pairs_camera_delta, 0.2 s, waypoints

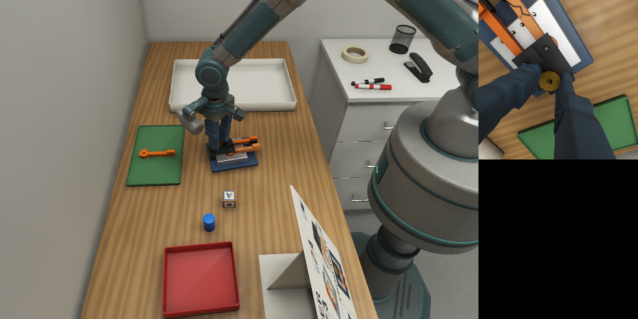R -69 -45 964, -4 69 73, -62 56 -56, 23. Base. Camera 736, 3 -69 -73

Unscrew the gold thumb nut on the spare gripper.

position x=+7 y=+3 z=-3 rotation rx=+1.2 ry=-21.7 rz=-23.5 grip=-9 | base forward=+0 left=+0 turn_left=+0.0
